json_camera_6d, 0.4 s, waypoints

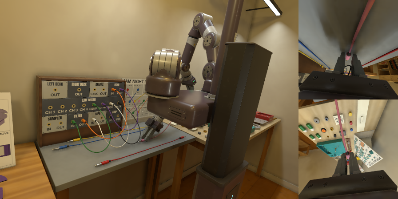R 309 -59 1229, 37 71 59, -67 -24 71, 12. L -27 232 1009, -57 78 -27, 66 24 -71, 22. Base. Camera 456, 12 -97 -21
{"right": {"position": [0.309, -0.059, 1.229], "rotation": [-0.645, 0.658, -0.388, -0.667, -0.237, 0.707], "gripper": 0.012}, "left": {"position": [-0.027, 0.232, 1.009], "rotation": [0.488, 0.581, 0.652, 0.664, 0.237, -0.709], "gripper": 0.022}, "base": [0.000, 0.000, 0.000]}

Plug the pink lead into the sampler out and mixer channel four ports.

{"right": {"position": [0.309, -0.059, 1.229], "rotation": [-0.641, 0.663, -0.386, -0.668, -0.233, 0.707], "gripper": 0.000}, "left": {"position": [-0.027, 0.232, 1.009], "rotation": [0.490, 0.578, 0.652, 0.664, 0.238, -0.709], "gripper": 0.000}, "base": [0.000, 0.000, 0.000]}
